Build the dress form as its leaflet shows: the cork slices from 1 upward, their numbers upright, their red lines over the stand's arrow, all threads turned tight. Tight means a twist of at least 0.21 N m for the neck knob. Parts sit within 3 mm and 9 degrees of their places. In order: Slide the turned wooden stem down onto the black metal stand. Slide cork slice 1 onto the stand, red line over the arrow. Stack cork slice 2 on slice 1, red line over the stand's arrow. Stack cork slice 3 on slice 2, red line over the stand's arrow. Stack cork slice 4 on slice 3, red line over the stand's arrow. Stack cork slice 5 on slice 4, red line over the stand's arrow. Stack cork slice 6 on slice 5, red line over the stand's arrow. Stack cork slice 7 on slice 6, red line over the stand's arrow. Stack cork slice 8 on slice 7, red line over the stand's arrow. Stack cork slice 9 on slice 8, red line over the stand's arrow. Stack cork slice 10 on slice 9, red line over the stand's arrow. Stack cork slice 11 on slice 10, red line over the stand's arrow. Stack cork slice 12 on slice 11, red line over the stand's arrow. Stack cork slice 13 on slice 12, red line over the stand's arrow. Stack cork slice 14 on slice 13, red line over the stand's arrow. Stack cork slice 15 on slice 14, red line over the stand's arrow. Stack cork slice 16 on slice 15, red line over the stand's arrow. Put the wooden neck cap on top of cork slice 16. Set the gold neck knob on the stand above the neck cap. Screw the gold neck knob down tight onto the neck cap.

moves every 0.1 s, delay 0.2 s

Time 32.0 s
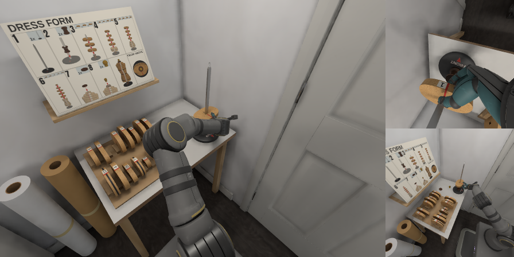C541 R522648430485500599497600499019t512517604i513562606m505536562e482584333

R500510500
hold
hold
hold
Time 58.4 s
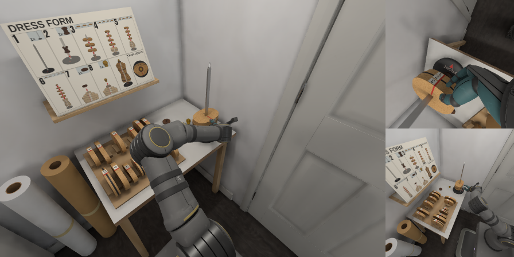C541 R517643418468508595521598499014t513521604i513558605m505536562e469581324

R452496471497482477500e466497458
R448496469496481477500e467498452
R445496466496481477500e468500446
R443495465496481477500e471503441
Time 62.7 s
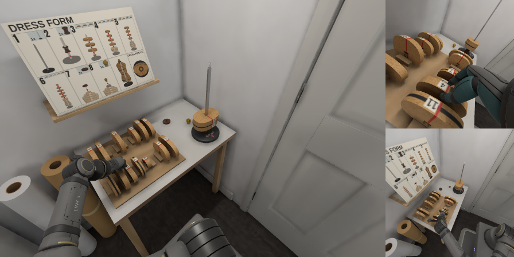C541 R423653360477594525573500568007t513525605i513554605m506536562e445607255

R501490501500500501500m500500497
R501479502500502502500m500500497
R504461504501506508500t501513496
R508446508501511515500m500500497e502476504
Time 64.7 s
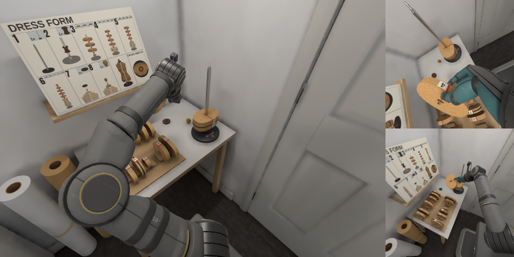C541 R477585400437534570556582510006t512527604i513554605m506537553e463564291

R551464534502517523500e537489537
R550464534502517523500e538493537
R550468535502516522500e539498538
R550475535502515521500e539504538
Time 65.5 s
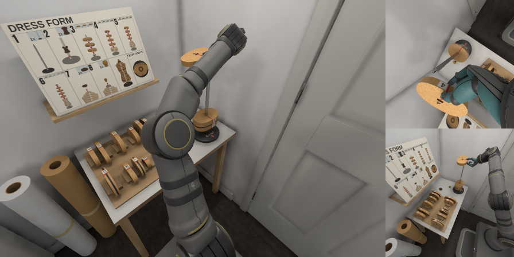C541 R514565426459503591508600500006t512527604i513554605m506537553e489562319

R514510510501503504500
hold
hold
hold
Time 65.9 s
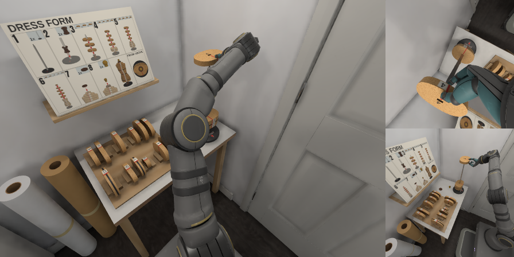C541 R522569431464500593500600500006t512527604i513554605m506537553e494565324

hold
hold
hold
R499500500
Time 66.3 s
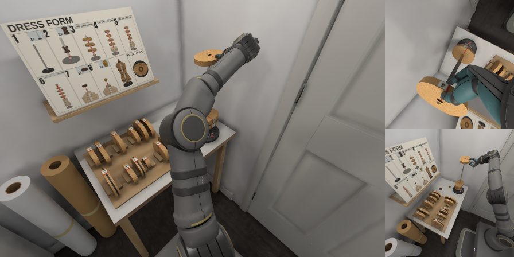C541 R522569431464500593500600500006t512527604i513554605m506537553e494565324

R498500500
hold
hold
hold
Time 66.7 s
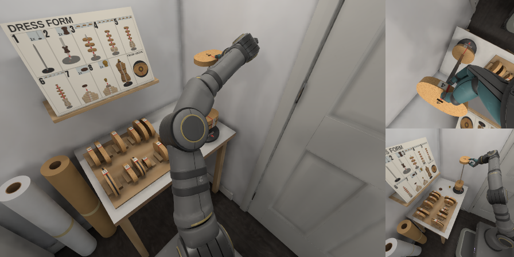C541 R522569431464500593500600500006t512527604i513554605m506537553e494565324

R501504500498500501500
R502509499497500502500
R502515499497500502500
R501518500
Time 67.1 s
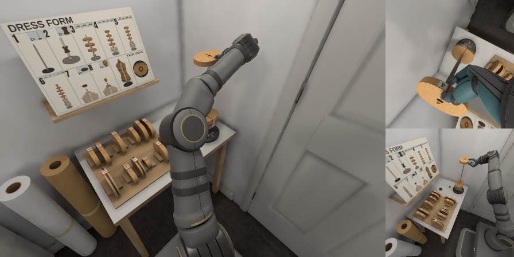C541 R522571431464501593499600498006t512527604i513554605m506537553e494565324

R500518500
R500516500t502509497i501490497m500500499
R500512500t501503499i501496499m500500499
R500509500t500499500i500501500m500500501
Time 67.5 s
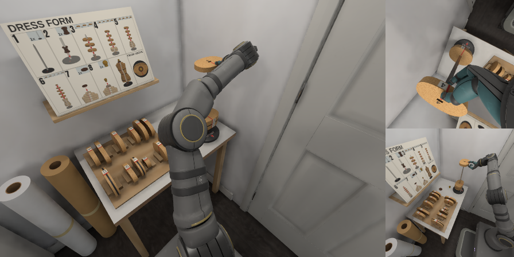C541 R522578430464502593498600497007t513527604i513554605m506537553e493566324

R500508500m500500501
R501508498t500499500i500502500
R501512498t500498500i500502500
R500519499t500493500i500505500m500500501e493503501
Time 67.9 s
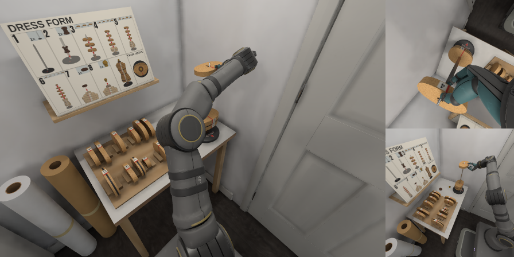C541 R522581430464502593498600497009t512525604i513557606m506537554e492566324

R500536500t500493500i500505500m500499504e490506503
R500552501m500499506e489509505
R500564500m500499506e491511507
R500568500m500500504e493514510
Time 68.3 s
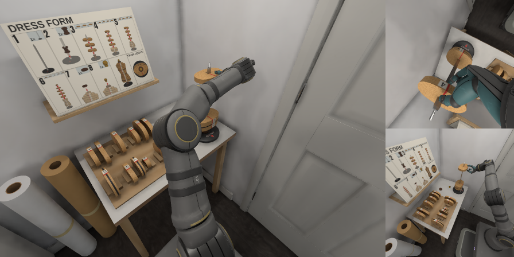C541 R523592430464502593498600497018t512519604i513562606m506536557e489567324

R500570500i500499500m500500503e494516512
R500570500e496519514
R500567500e498521515
R500561500e500522515
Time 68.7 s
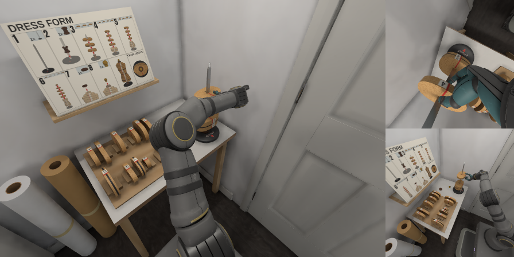C541 R523618430464502593498600497019t512518604i513563606m506536562e487573329

R500545500
R500528499
R499512499
hold
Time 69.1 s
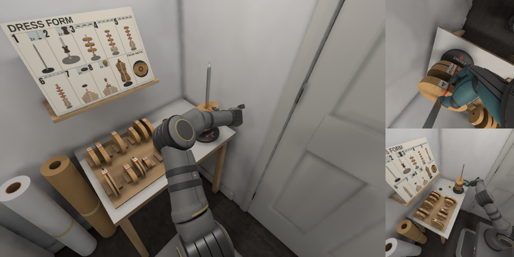C541 R523636430464502593498600497019t512518604i513562606m506536562e487579333

R500501500
hold
hold
R500500500i500501499
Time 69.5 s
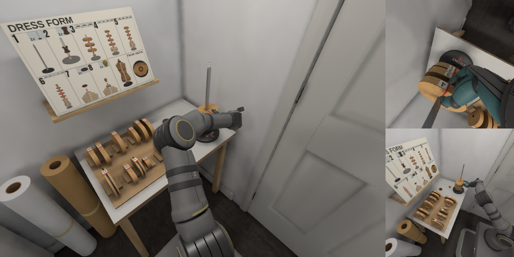C541 R523637430464502593498600497018t512518604i513561606m506536562e487580333

R501501499
R502502497
R503504496
R505506494
R506507492t500501500i499500501
R506504488500499498500t501502500i500501501
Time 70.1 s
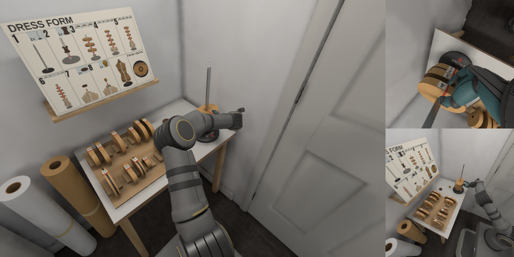C541 R524638429464502593498600497018t512518604i513561604m506536562e488580334

R502498486501497495500t501507499i501495500m500500499
R493495483502494489500t501512498i501489498m500500497e486492490
R481495483502490484500t501513497i501487497e478492486
R471497484503487479500t499495501i499503501m499500501e471493482
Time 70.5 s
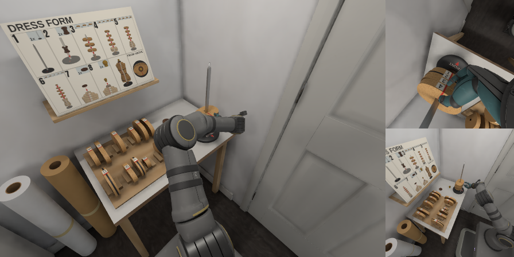C541 R525639424462503593502600498013t513522604i513559605m506536562e486578332

R465497486503486477500t499491502e469493479
R461498489503486476500m500500502e468495477
R457498492503486476500m500501501e468498476
R454499496503485476500e468502476
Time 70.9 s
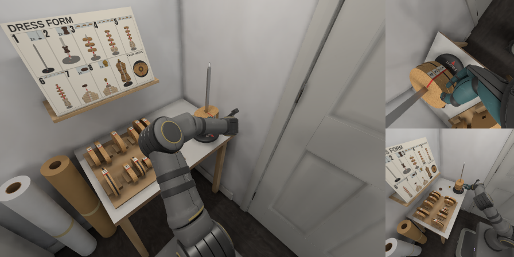C541 R513638418449513585531595505014t512521604i513558606m505536562e476576325

R451499500504485476500e469506477
R449499504504485475500e470509478
R448499506504485475500e471512479
R448500508503486476500e474514481
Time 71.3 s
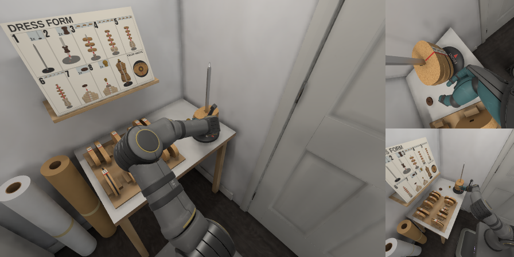C541 R495638417439526575557580518016t512520605i513559606m505537562e464577316

R449500510503486476500e477517483
R450500512503486476500e480519487
R452500513504485476500e482521490
R454500515504485476500e485522494
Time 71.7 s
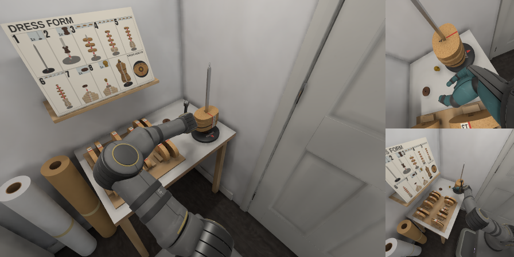C541 R479638419437541566572562530016t512520605i513559606m505537562e456583310

R456501516504485476500e488523497
R456501517503486476500e489527499
R457501517503486476500e491529502
R457500517504486476500e493530504
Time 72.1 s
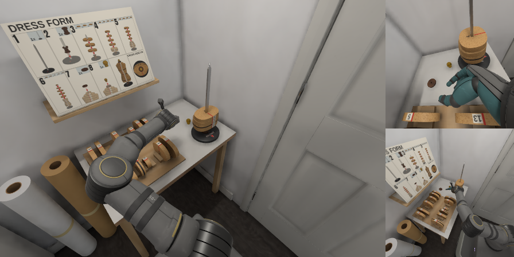C541 R462639424441557557580536548016t512520605i513559606m505537562e451591308

R457501516504485477500e496529507
R462505515503487480500
R469511514502490485500
R480515511502495491500
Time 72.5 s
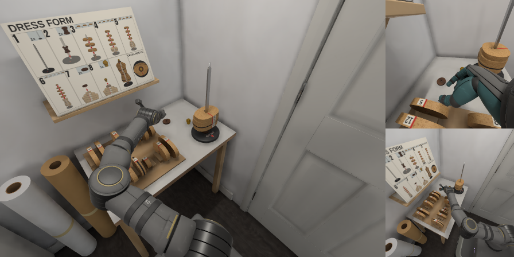C541 R446640430451571550577509563016t512520605i513559606m505537562e449602310

R489515508
R496510504
hold
hold
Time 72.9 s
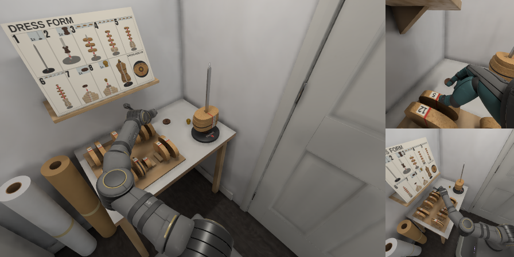C541 R439645433456576548573500568016t512520605i513559606m505537562e450608313

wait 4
R501499500
hold
hold
R501500500
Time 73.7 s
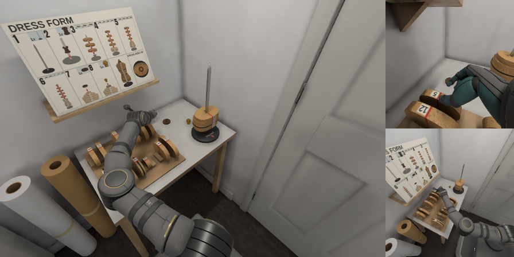C541 R439646433456575548573500568016t512520605i513559606m505537562e450608313

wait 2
R498504502500499500500
R497509504
R495517507
R494521508t500504500i500496500
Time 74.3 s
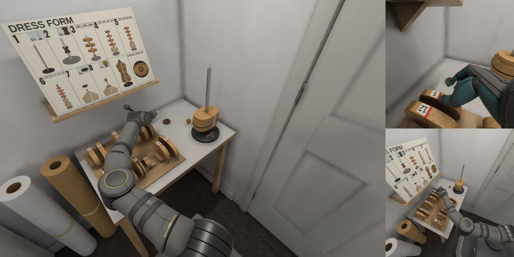C541 R439647434455576548573500568016t512520605i513559606m505537562e450609314

R494520507t500506500i500494500
R495515506t500506500i500493500
R497508503t500505500i500493500
Rt500502499i500496499
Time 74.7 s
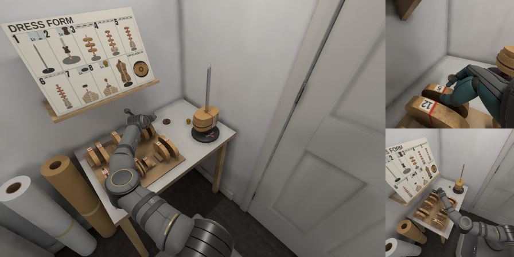C541 R437654436455576548573500569009t512524605i513555606m505537562e452614317

R500501500t501507498i502492497m500500499
Rt501513496i502488495m500500497
Rt501515495i502487495
R501498500m500500497
